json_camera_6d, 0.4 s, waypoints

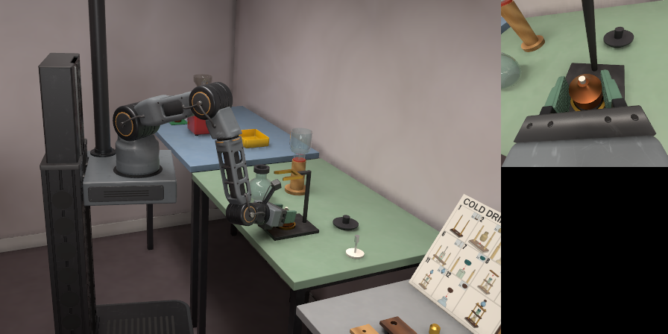R 110 146 1742, 72 6 69, 65 29 -70, 51. Base. Camera 1578, 5 -93 -35
{"arm": {"position": [0.110, 0.146, 1.742], "rotation": [0.239, -0.956, -0.172, 0.650, 0.289, -0.703], "gripper": 0.051}, "base": [0.000, 0.000, 0.000]}

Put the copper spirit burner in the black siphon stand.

{"arm": {"position": [0.109, 0.155, 1.746], "rotation": [0.235, -0.956, -0.176, 0.650, 0.289, -0.703], "gripper": 0.037}, "base": [0.000, 0.000, 0.000]}
